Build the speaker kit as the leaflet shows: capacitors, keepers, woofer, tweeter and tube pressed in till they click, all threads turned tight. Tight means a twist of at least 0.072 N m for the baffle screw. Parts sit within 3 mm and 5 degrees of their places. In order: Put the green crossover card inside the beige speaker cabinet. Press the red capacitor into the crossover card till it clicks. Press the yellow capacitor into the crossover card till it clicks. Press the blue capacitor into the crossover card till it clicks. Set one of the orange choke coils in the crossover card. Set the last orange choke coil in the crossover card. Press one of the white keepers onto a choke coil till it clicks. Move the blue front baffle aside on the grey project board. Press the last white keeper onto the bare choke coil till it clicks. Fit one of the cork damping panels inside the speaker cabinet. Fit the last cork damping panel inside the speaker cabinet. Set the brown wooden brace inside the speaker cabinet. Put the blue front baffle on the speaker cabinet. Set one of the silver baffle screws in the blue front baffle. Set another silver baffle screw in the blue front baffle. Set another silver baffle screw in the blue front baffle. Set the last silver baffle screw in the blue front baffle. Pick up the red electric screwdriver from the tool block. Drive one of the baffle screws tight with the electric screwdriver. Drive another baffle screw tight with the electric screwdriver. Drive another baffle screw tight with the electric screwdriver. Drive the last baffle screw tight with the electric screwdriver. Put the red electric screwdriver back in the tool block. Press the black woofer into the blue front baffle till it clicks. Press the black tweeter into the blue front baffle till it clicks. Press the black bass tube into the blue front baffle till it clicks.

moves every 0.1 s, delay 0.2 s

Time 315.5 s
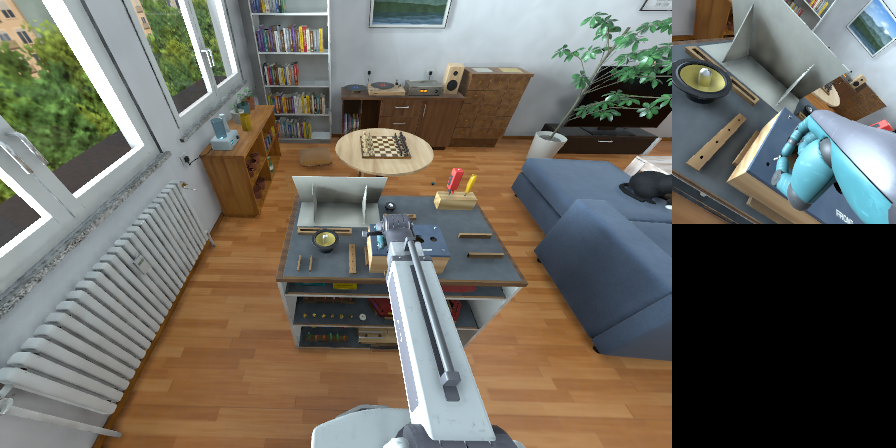C544 R542677408501600499503501600000t518538604i520554603m507532574r492529567l483531559e545626355

R499504497
R499504497
R500504499
R501505501
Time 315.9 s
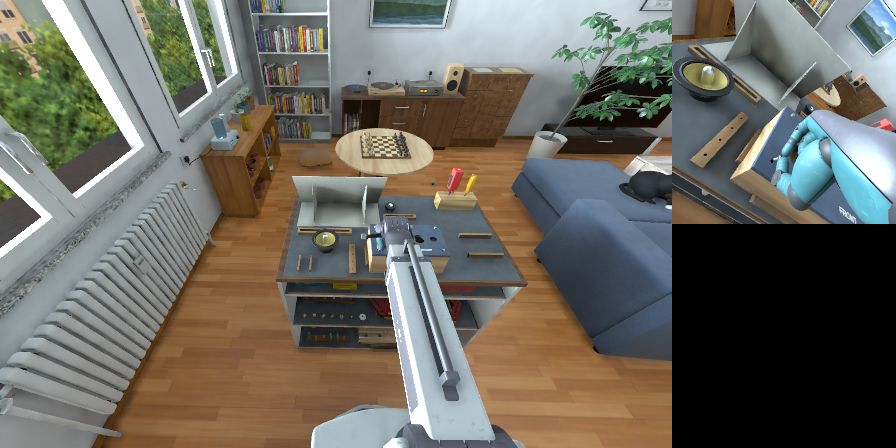C544 R542679407501600499503501600000t518538604i520554603m507532574r492529567l483531559e545627354

R502504503
R502504503
R502504502
R502503501
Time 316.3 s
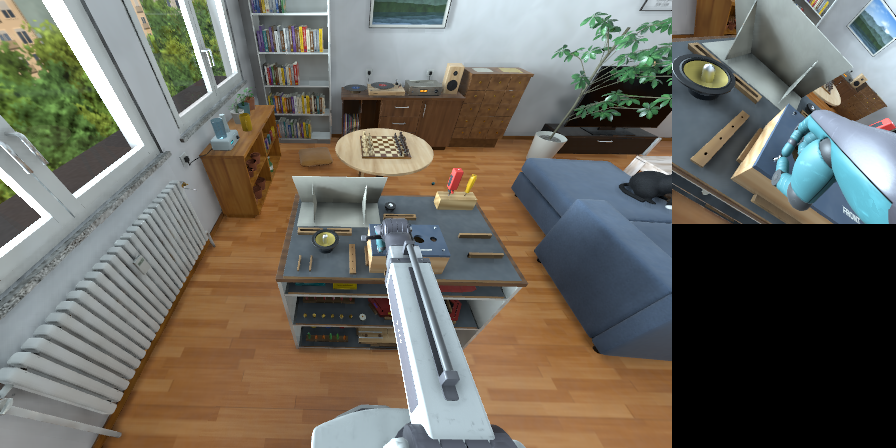C544 R542680407501600499503501600000t518538604i520554603m507532574r492529567l483531559e545629354

R502502501
R501503501
R501503501
R501503501
